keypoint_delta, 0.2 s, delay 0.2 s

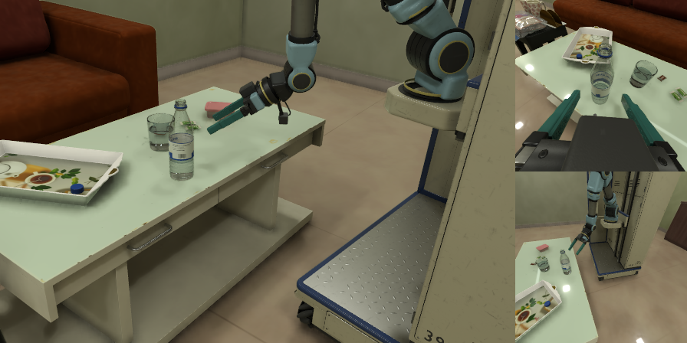R -79 467 1133, -81 58 5, 7 1 100, 80. Camera 630, 3 47 88, 100 -6 0

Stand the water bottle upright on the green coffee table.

R513494499
